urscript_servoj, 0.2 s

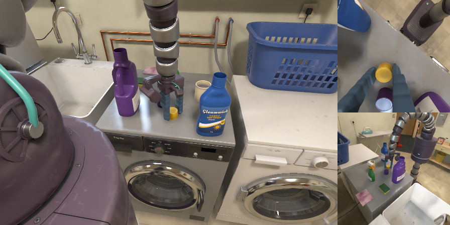R joints -3 23 15 21 -22 9 -53, 547 -110 865, -1 0 -100, -73 68 1, 55. Torso joints 386. Camera -53 -215 1397, 76 12 -64, 16 -99 -1
servoj([-0.0482, 0.4062, 0.2539, 0.3590, -0.3786, 0.1621, -0.9179])
rq_move(134)
set_torso([0.386])

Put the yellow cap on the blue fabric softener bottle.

servoj([-0.0495, 0.4070, 0.2564, 0.3562, -0.3753, 0.1633, -0.9251])
